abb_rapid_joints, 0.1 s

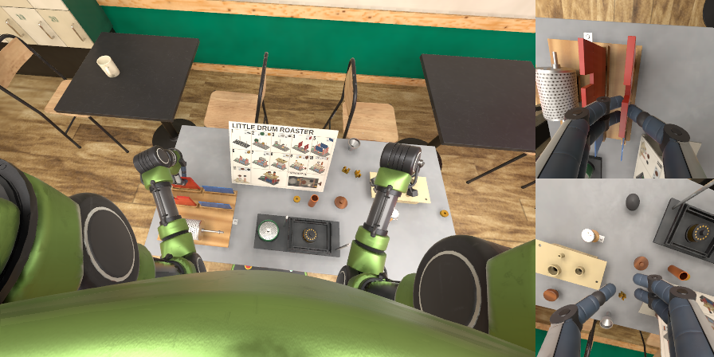R joints 13 -6 124 -31 -91 -135, 422 -360 243, 0 0 -100, -39 92 0, 23, tips 0 -21 145, 12 20 146, -12 20 147. L joints 28 -8 109 16 -72 150, 421 376 142, -10 0 -99, 99 -1 -10, 2, tips 0 10 144, 12 -9 146, -12 -9 146. Torso joints 782. Base. Camera 92 7 956, 40 4 -91, 10 -100 0
T_ROB_R: MoveAbsJ [13.5,-5.7,123.8,-30.9,-91.2,-134.7], vmax, fine, tool0;
T_ROB_R: g_MoveTo 23.2;
T_ROB_R: Set_thumb [0.0,-20.6,145.0];
T_ROB_R: Set_index [11.5,19.6,146.5];
T_ROB_R: Set_middle [-11.5,19.9,146.7];
T_ROB_L: MoveAbsJ [28.0,-7.7,109.4,16.4,-71.5,150.3], vmax, fine, tool0;
T_ROB_L: g_MoveTo 1.9;
T_ROB_L: Set_thumb [0.0,10.1,144.2];
T_ROB_L: Set_index [11.5,-9.0,146.2];
T_ROB_L: Set_middle [-11.5,-8.9,146.0];
Set_torso [782.1];
Set_base [0.0,0.0,0.0];

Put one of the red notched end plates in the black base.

T_ROB_R: g_MoveTo 23.4;
T_ROB_R: Set_thumb [0.0,-21.3,144.9];
T_ROB_R: Set_index [11.5,19.7,146.4];
T_ROB_R: Set_middle [-11.5,20.0,146.7];
T_ROB_L: MoveAbsJ [25.8,-8.6,120.1,16.9,-81.6,151.0], vmax, fine, tool0;
T_ROB_L: g_MoveTo 0.0;
T_ROB_L: Set_thumb [0.0,-11.1,132.4];
T_ROB_L: Set_index [11.5,8.2,137.9];
T_ROB_L: Set_middle [-11.5,8.2,137.8];
Set_base [-0.1,-0.1,0.0];
